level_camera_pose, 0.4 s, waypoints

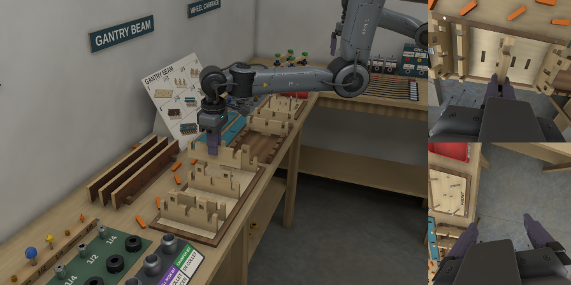R 555 426 1657, 0 100 0, 100 0 1, 94. L -5 538 1001, 1 100 1, 41 -1 91, 11. Base. Camera 1551, 0 46 89, 100 1 0
R639606664500600500600500501094 L499635500501600501541499591011 B500500500

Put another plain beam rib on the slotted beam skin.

L492649488500600500541499591000
